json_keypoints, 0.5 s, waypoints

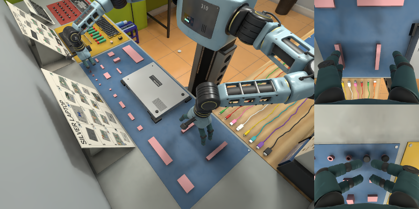R 560 -407 14, -7 0 -100, -3 -100 0, 14, tips 19 -15 109, 19 15 109, -19 15 109, -19 -15 109. L 405 323 111, 1 0 -100, -4 -100 0, 112, tips 19 66 131, 19 -66 131, -19 -66 131, -19 66 131. Base. Camera 703 467 750, -33 -44 -84, -78 62 -2
{"right": {"points": [567.7, -407.6, 133.3, 560.1, -390.2, 13.5, 559.1, -424.6, 13.5], "thumb": [18.6, -15.2, 109.3], "index": [18.6, 15.5, 109.1], "middle": [-18.6, 14.7, 109.1], "ring": [-18.6, -14.8, 108.6]}, "left": {"points": [404.7, 322.6, 230.8, 402.9, 257.1, 110.6, 408.0, 388.7, 111.0], "thumb": [18.5, 66.1, 131.4], "index": [18.6, -66.3, 131.1], "middle": [-18.6, -66.4, 131.1], "ring": [-18.6, 66.1, 131.2]}, "base": [0.0, 0.0, 0.000]}

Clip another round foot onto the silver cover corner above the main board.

{"right": {"points": [567.2, -407.4, 124.0, 559.8, -390.0, 4.2, 558.7, -424.7, 4.3], "thumb": [18.6, -15.1, 109.3], "index": [18.6, 15.4, 109.8], "middle": [-18.6, 14.1, 108.4], "ring": [-18.6, -15.1, 108.7]}, "left": {"points": [404.7, 322.6, 230.7, 402.9, 257.1, 110.6, 408.0, 388.7, 110.9], "index": [18.6, -66.2, 131.2], "middle": [-18.6, -66.3, 131.2], "ring": [-18.6, 65.1, 130.9]}}
